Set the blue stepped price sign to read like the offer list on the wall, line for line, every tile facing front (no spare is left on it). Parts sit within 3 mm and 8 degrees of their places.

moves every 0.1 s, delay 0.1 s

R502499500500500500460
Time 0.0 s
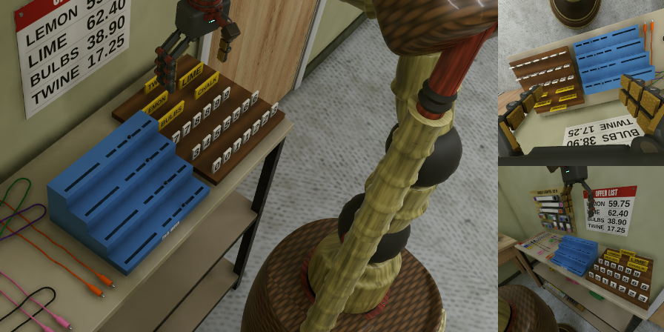C549 R507738505501600500426501433132e579634437

R501500502500495500460
R500503505500488500460
R499506509500483500500
R499510513500481500500
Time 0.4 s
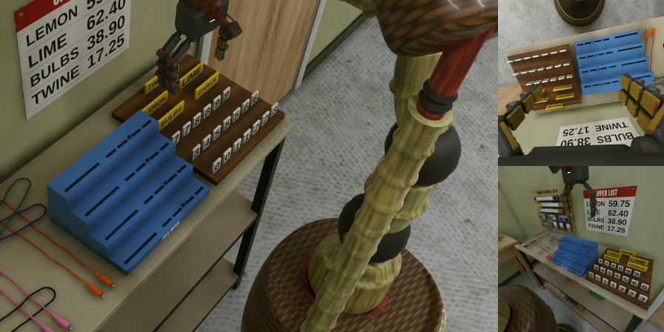C549 R507739506501600500434501425131e578634438

R498514517500481501460
R497517521500482501460
R495520524501482500460
R495522526501481500460
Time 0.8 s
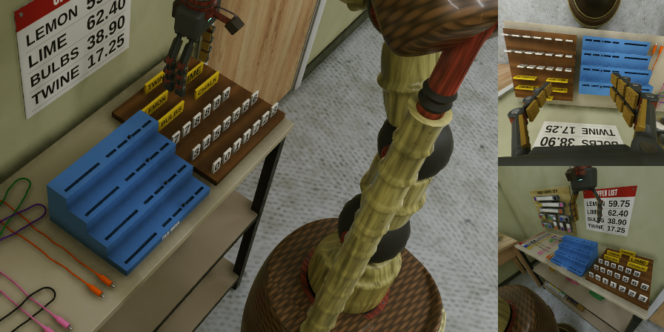C549 R505746514501600499457500410101e573636443

R494524529500481500460
R494526531500482501460
R494528533501482501460
R494529534501481501460
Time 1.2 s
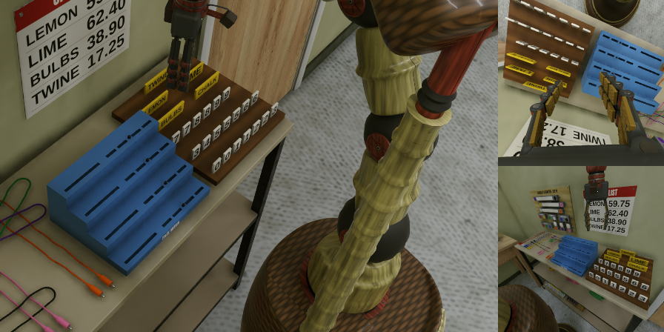C549 R502757527501600499483499401065e565641455

R493529535501481500460
R493530536501481500467
R492531537501481501500
R492531537501482501500
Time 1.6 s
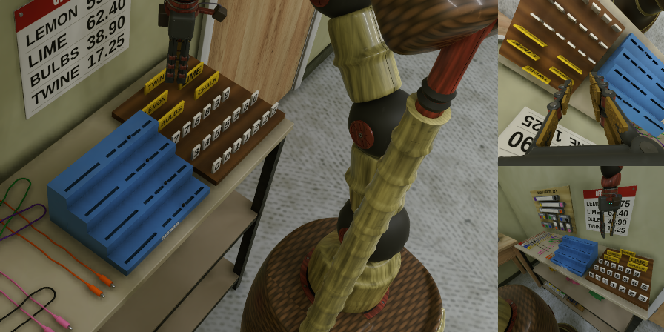C549 R498771541501600499511499401028e557649468

R493530536501482501500
R493529535501481501500
R493528534501481501500
R493527532501481500500
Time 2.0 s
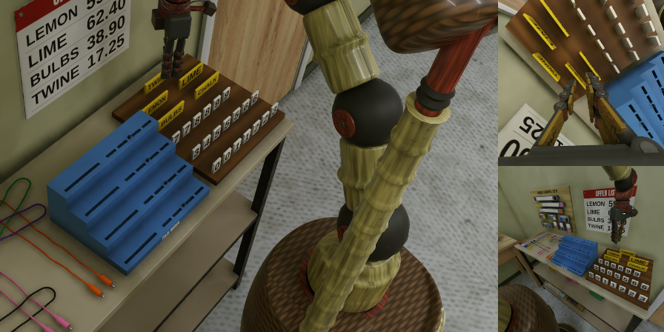C549 R495784557501600498538498407018e549660482

R493525530501481500500
R494523528501482501500
R495521525501482501500
R495518523502481501500
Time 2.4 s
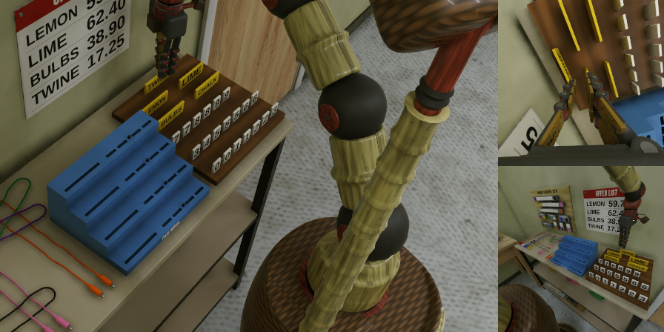C549 R491796569501600498561498421018e544672493

R495515519502481501500
R496512515501481501500
R498508511500486500500
R499505507
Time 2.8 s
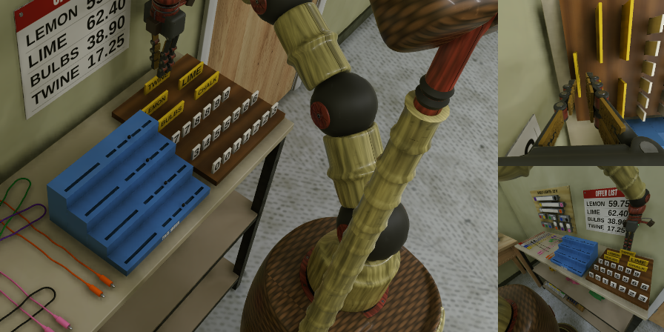C549 R489802577501600499580499440018e541681500

R500501503
R501499500501500501500
hold
hold
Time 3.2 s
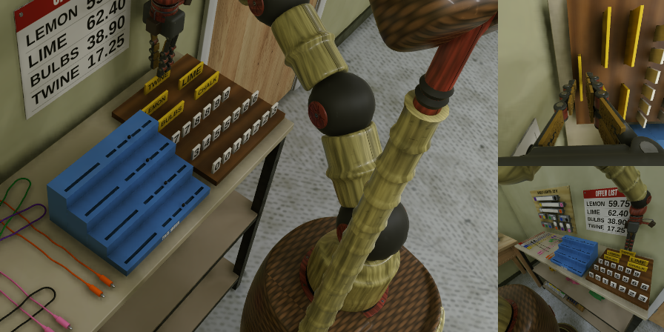C549 R489804579500600499582499443018e541683501

hold
hold
hold
R501497499
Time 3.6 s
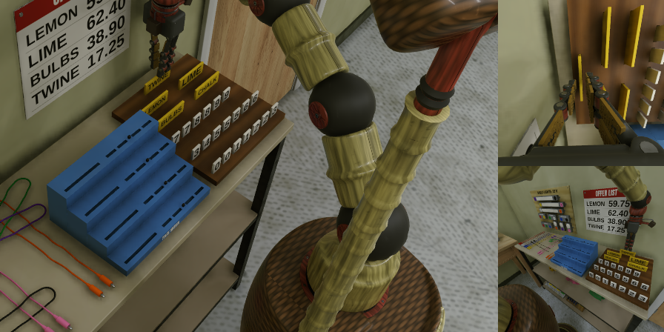C549 R489804579500600500582499443018e541683501

hold
hold
hold
R500506499
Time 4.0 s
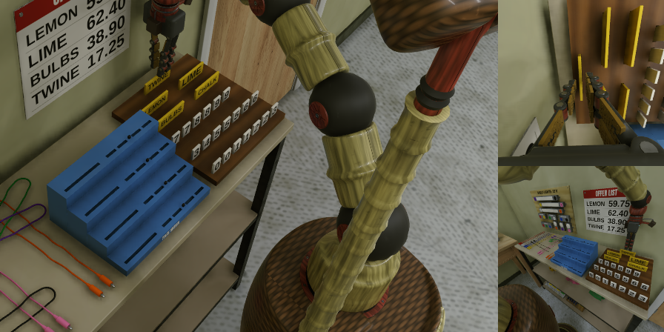C549 R489803579500600500582500443018e541683501

R499514499
R500520498500500499500
R500519499500500500482
R501514499
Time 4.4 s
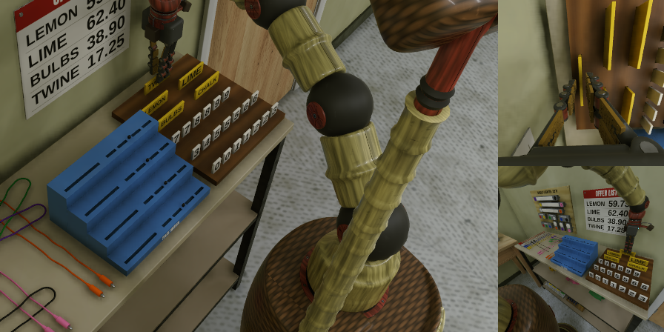C549 R489810579501600499582499443018e540686503

R501507499
R501500499501500500500
hold
hold
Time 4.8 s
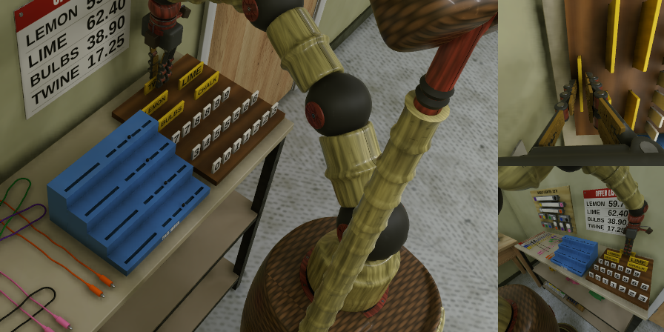C549 R489813578501600500582499443013e539688504

hold
hold
R501497499
R501489499
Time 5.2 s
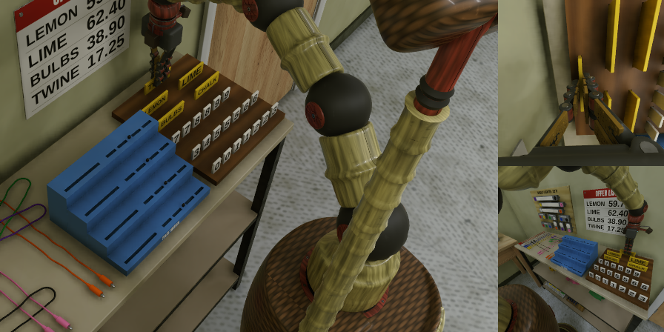C549 R489813579501600500582499443005e539688503

R502479497
R506470485
R512467469
R516467457
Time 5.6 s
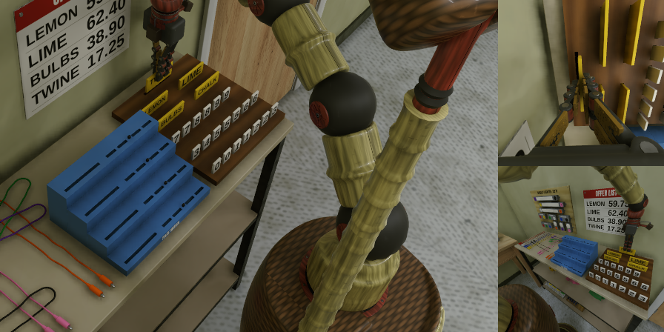C549 R490805575500600500582500443005e541682500

R517471451
R518476448
R518481447
R518484446
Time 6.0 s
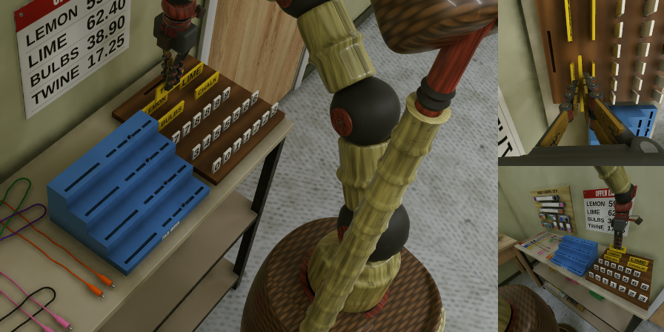C549 R497793555500600501582501443005e548665486

R516487445
R514489443
R510491442
R505495441
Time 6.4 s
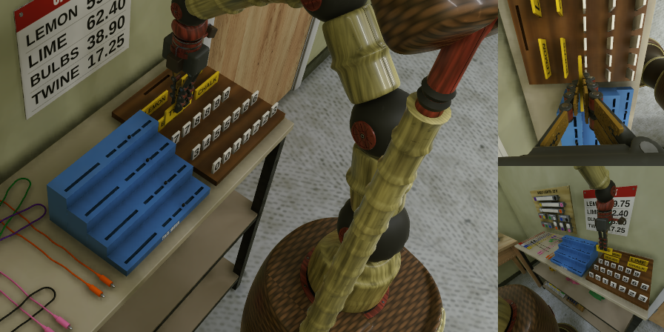C549 R503789532500600501582500443005e555653470

R500498441
R497502441
R494506442
R491509443
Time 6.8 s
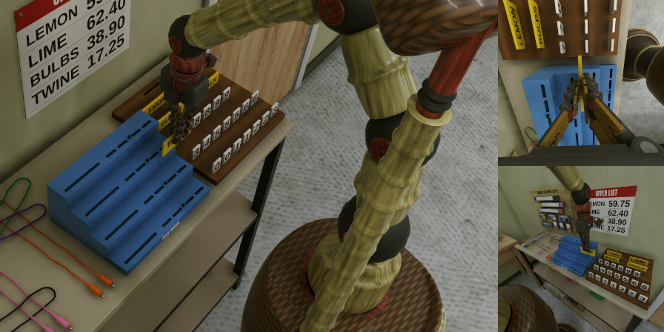C549 R503789507501600501582500443005e558646456

R490512444
R488514445
R487516445
R487517445
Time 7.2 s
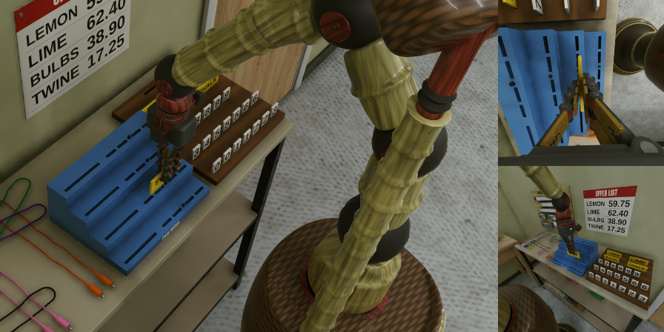C549 R498794484501600501582500443005e557645448

R487518446
R487517447
R487516451
R490513462
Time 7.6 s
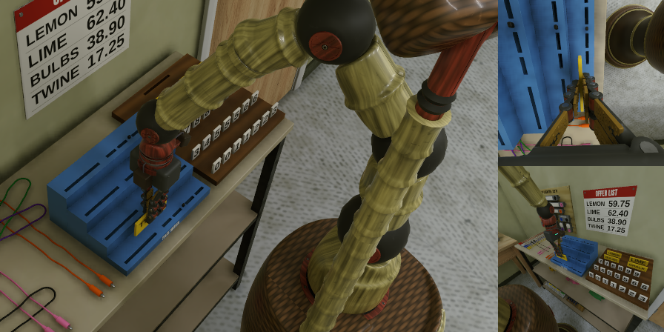C549 R492802462501600501582500443005e551647440

R494509474
R498504487
R500500496499500501500
R501499500
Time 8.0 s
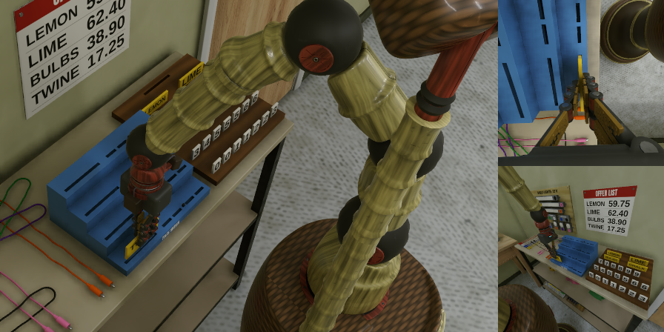C549 R490805452501600501582500443005e547649437

hold
R501500499
R501504499
R501508500
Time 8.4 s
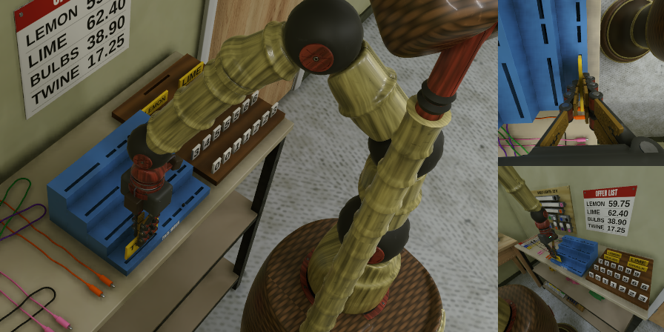C549 R490806452500600500582500443005e547649437

R501511500500500501500
R500511500
R501509500
R501505500
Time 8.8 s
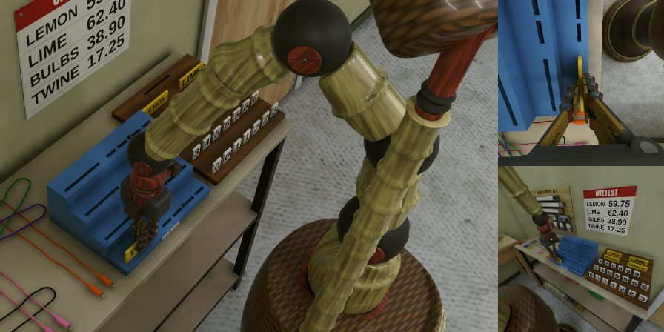C549 R490811452500600500582500443005e544651438

hold
hold
R501499500500501500512
hold
hold
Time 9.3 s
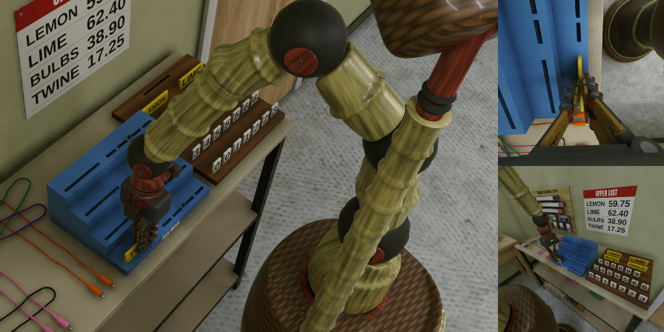C549 R490812452500600500582500442005e542652438

hold
hold
hold
R502492500
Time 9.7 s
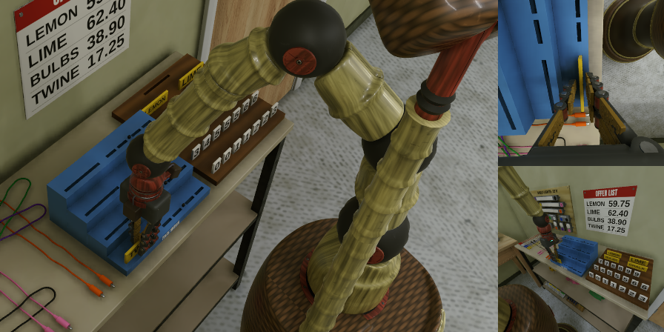C549 R490812452500600500582500442018e542652438

R502482500
R505476506
R513478517
R521484528
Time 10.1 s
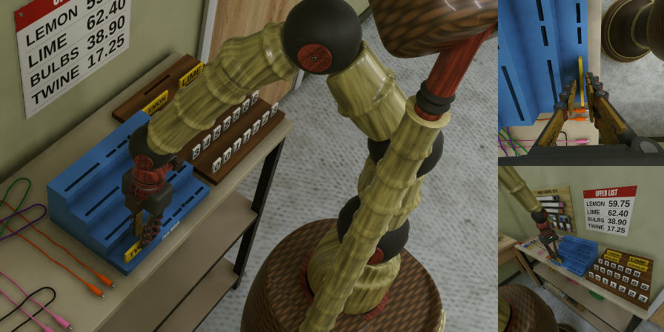C549 R491805454500600500582500442018e547649437

R526488538
R530492544e513495517
R533495547e511496519
R534497548
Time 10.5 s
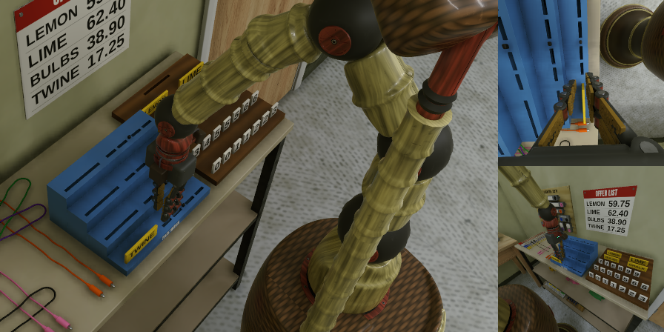C549 R501801470500600499581500442018e555646442

R534499548
R534501548
R534502549
R534502549
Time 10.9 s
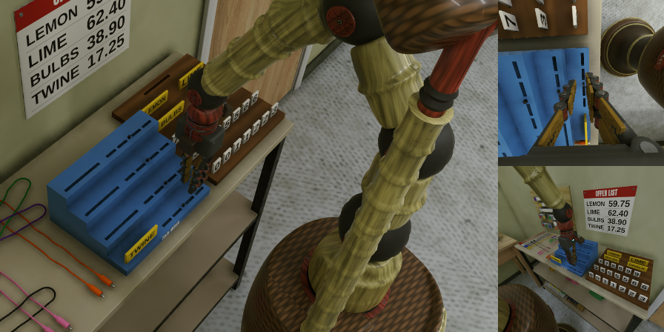C549 R515801490499600499582500442018e560645451

R534503549
R534504549
R534504549
R532503547
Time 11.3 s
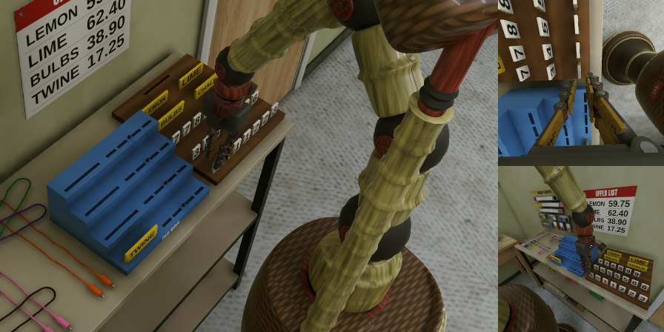C549 R528803511499600499581500442018e564648461

R529503542502499499500
R524503534
R517502523501500499500
R510501513
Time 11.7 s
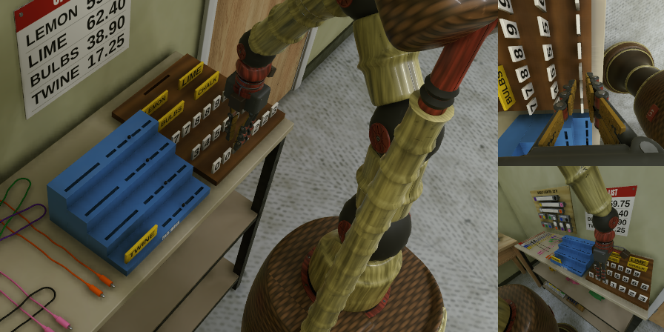C549 R539805527499600499582500443018e568651470

R504500505
hold
hold
hold
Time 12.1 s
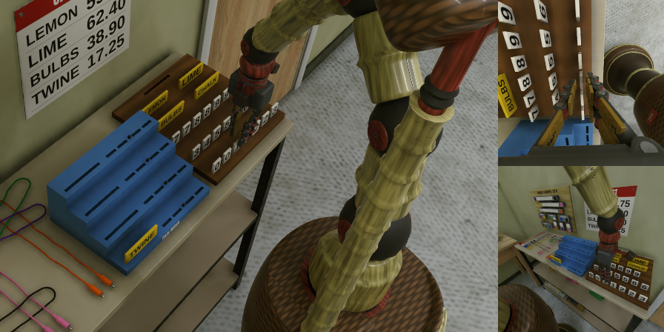C549 R541805529500600500582500442018e569652473

hold
hold
hold
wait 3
R501511499
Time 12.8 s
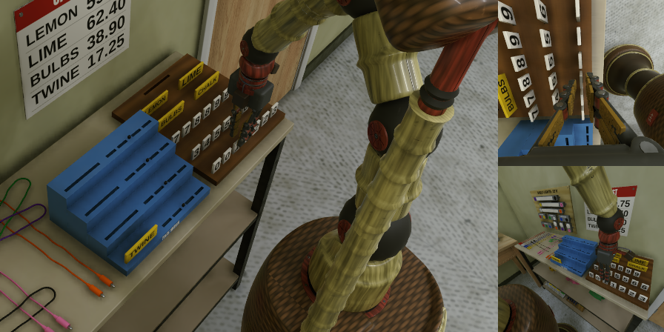C549 R541805529500600500582500442018e569652473

R500522498500500500482
R500520498
R500509499
R501501499
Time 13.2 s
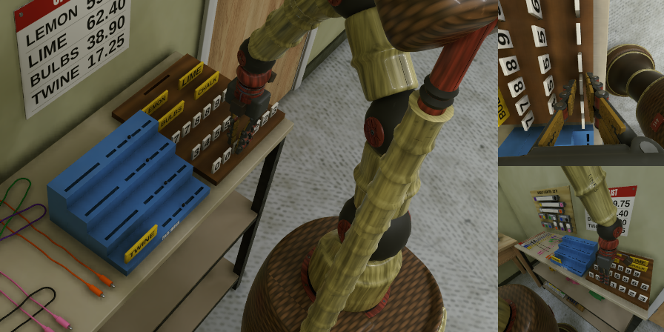C549 R540812529500600500582499442018e566655477

hold
hold
hold
hold
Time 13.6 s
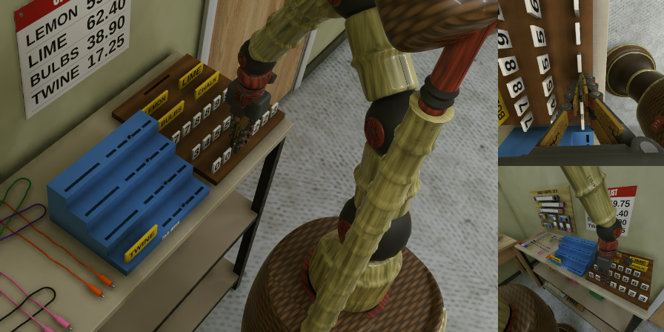C549 R541813529500600500582500442006e566655477

R500497499
R501489499
R501479499
R499469496
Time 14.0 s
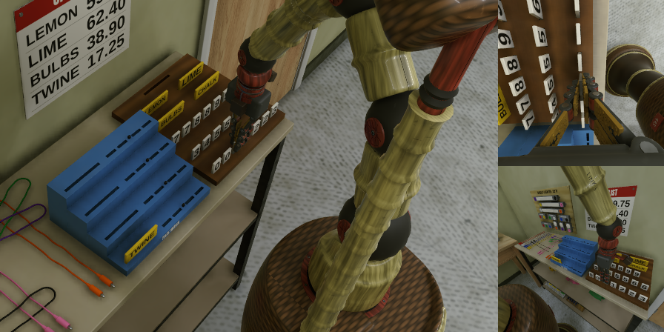C549 R541810529500600500582500442005e567655476

R497464492
R491466484
R484474474
R477484464
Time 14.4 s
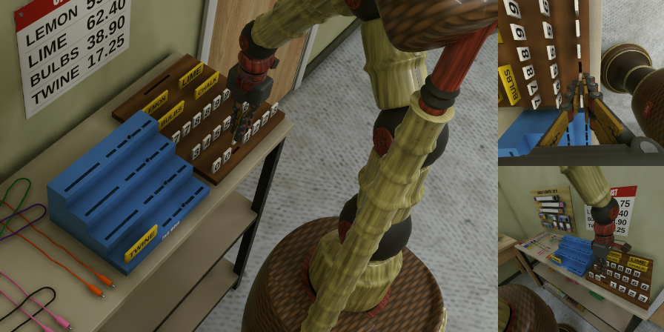C549 R538797524500600500582500442005e570648466

R472492457
R470499453
R469504452
R469509451
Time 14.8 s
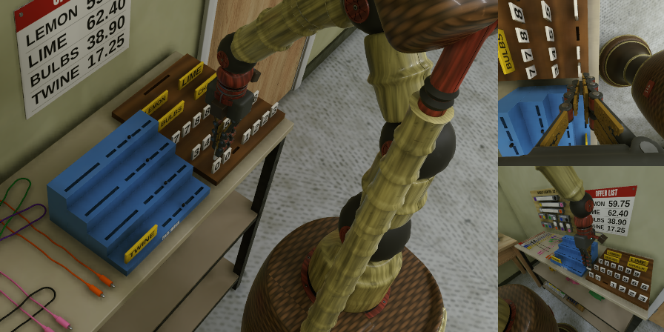C549 R526795507501600501582500442005e568644455

R469512452
R470514452
R470515453
R472515456
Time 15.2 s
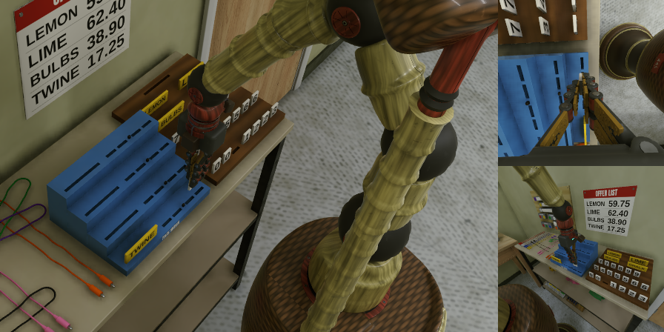C549 R513800487501600501582500442005e562645449

R475513461
R482510470
R488507479
R495504489
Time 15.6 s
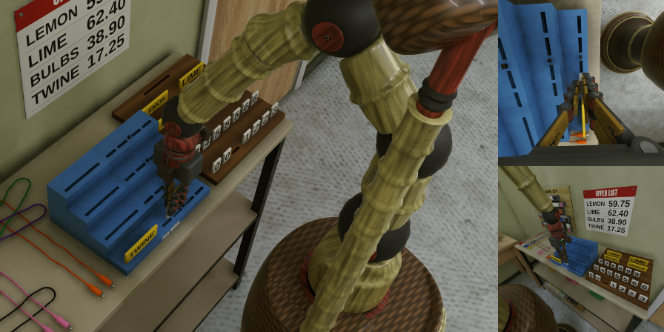C549 R503805472501600501582500443005e554647445

hold
hold
hold
R501498500
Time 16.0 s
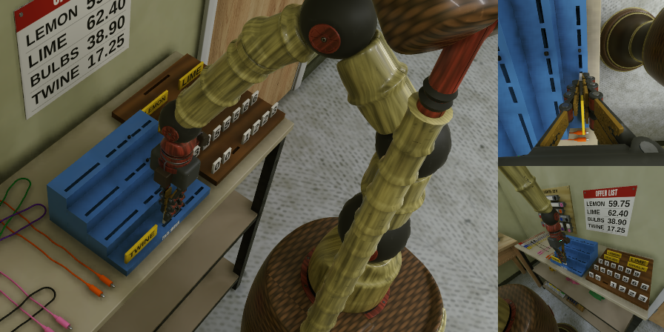C549 R503806470500600500582500442005e553648445

hold
hold
R501498501
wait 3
R502502499
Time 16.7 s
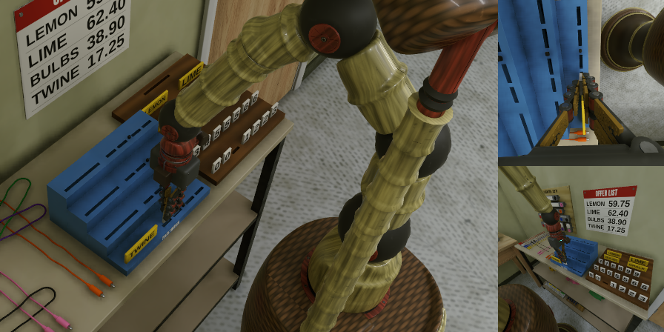C549 R502806471500600500582500442005e553648445

R502506499
R502510499
R501511500
R501509500
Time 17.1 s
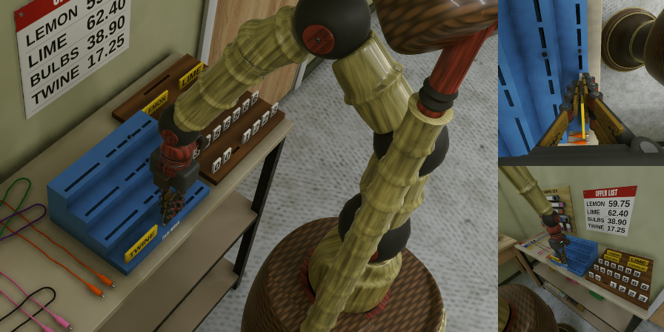C549 R503809470501600500582499443005e551649446

R501505500
hold
hold
R501499500500500500512
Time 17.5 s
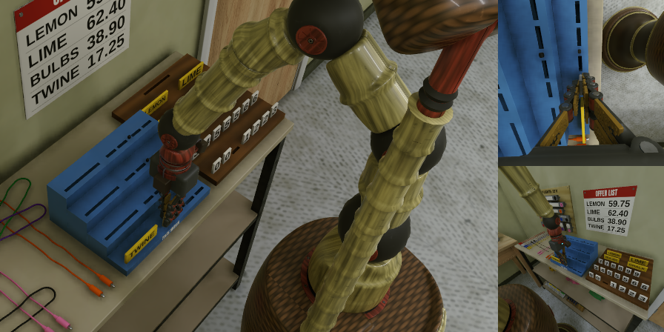C549 R503812470500600500582500442005e549651447

hold
hold
hold
hold
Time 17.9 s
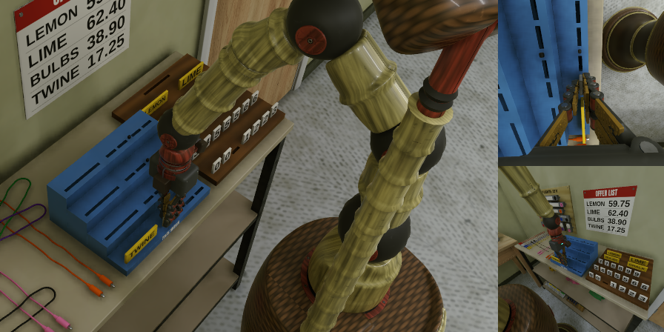C549 R502812470501600500582499442010e549651447

hold
R502492500
R502482500
R503473506
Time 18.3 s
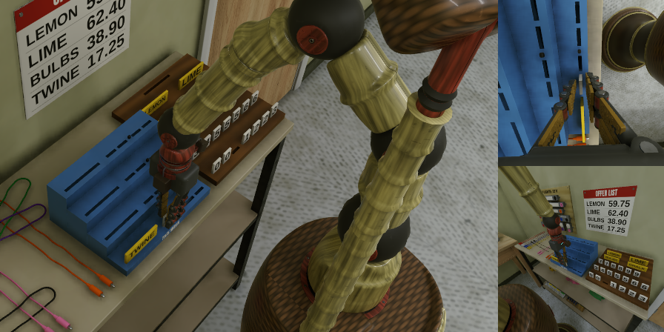C549 R503810470501600500582500442018e549651446

R507470517
R510471531
R510473542
R510476550
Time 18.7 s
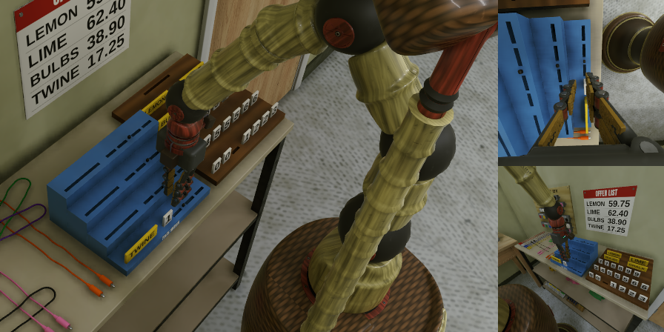C549 R505798479500600500582500442018e558645445

R509480554
R508487556
R506494558
R503503556
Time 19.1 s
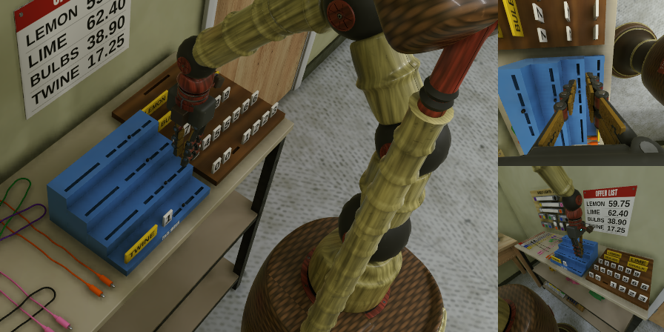C549 R508792502500600499582499442018e561645452

R500510553
R496518547
R493523540
R492524529
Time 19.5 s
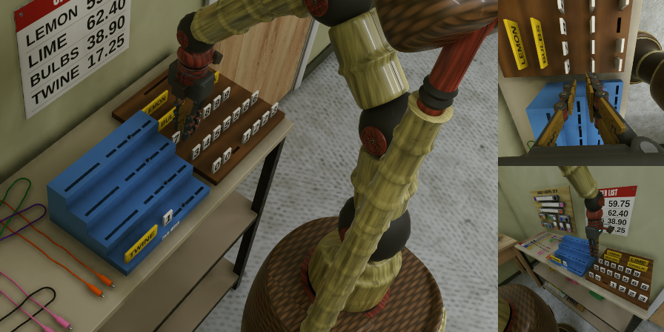C549 R507797523501600499582499442018e556651466

R493520519501500501500
R495513509
R498505503
R500500500
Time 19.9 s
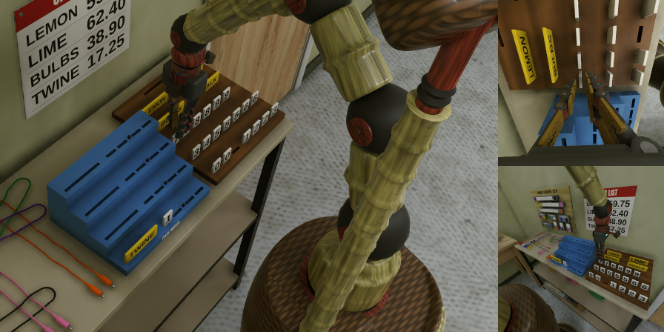C549 R504805530500600499582499442018e551658475

hold
hold
hold
R501512500
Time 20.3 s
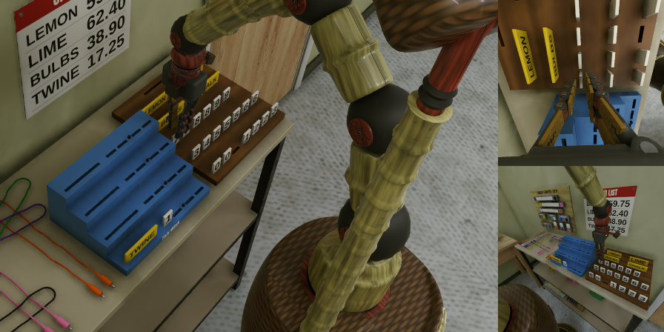C549 R504805530500600500582500442018e550658475

R501523501500499499482
R502522500
R501510500501500500500
hold
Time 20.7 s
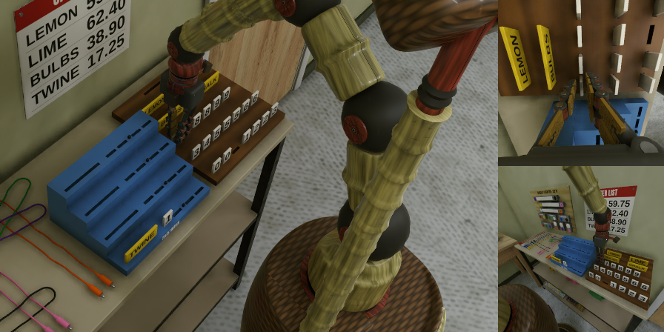C549 R503813531501600499582499443018e547663478

hold
hold
hold
hold
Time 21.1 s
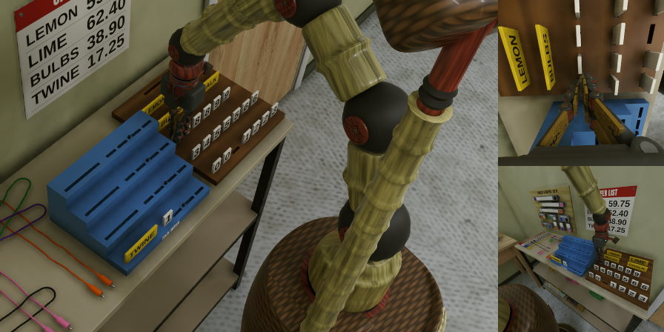C549 R504813530501600500582500443005e547663478

R501497500
R501489500
R503479498
R509471488
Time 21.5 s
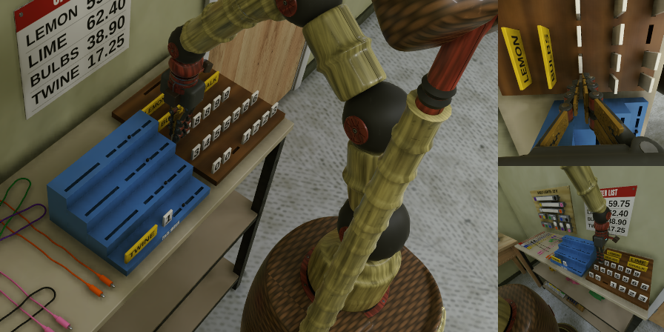C549 R504810531501600500582500443005e548662477

R516467476
R519468464
R520473455
R516483448
